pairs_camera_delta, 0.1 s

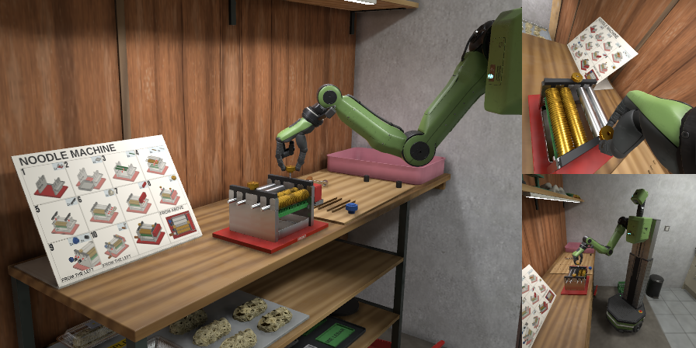R 82 -22 1442, 0 97 23, -100 0 2, 13, tips 15 26 124, 15 65 125, 6 44 63, -11 43 56. Base. Camera 469, 0 -98 -22

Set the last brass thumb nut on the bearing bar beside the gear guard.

position x=+0 y=+6 z=+1 rotation rx=+0.0 ry=+0.1 rz=-0.5 grip=-13 thumb thumb_x=+1 thumb_y=+15 thumb_z=-4 index index_x=+2 index_y=-14 index_z=-4 middle middle_x=+0 middle_y=+0 middle_z=+0 ring ring_x=+0 ring_y=+0 ring_z=+0
